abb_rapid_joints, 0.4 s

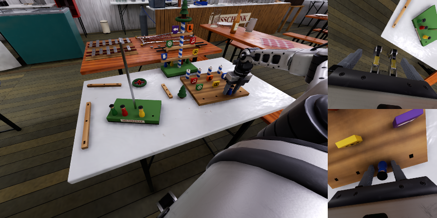R joints 97 90 -117 61 -80 68 -2, 317 -681 33, 7 -4 -100, -47 -89 0, 48. L joints 135 32 -104 96 -51 98 -118, 386 120 354, 0 0 -100, 0 -100 0, 110. Torso joints 315. Base. Head -38 45. Camera 104 -50 451, 56 -43 -71, -61 -79 0
T_ROB_R: MoveAbsJ [97.1,89.6,-116.6,61.5,-80.1,68.1,-1.9], vmax, fine, tool0;
T_ROB_R: g_MoveTo 48.4;
T_ROB_L: MoveAbsJ [135.1,31.9,-103.6,95.9,-51.4,97.7,-117.9], vmax, fine, tool0;
T_ROB_L: g_MoveTo 110.0;
Set_torso [315.4];
Set_base [0.0,0.0,0.0];
Set_head [-37.6,45.1];

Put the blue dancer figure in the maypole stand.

T_ROB_R: MoveAbsJ [97.1,90.1,-116.5,62.3,-80.7,67.7,-1.5], vmax, fine, tool0;
T_ROB_R: g_MoveTo 14.7;
Set_base [-0.1,0.0,0.0];
Set_head [-37.4,45.0];
